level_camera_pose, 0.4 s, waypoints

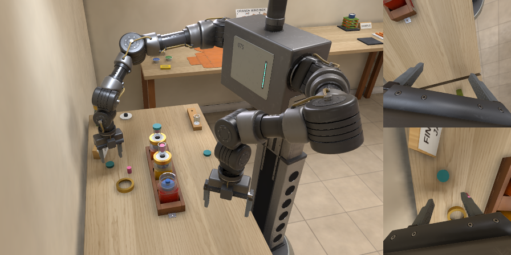R -326 889 1063, 0 100 0, 87 0 50, 65. L 114 740 660, 0 100 0, 96 0 -29, 110. Base. Camera 1832, 1 57 82, 100 -1 0
R418722516500600500587500550065 L528685415500600500596500471110 B500500500

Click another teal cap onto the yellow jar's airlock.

R412726526500600500585500553065
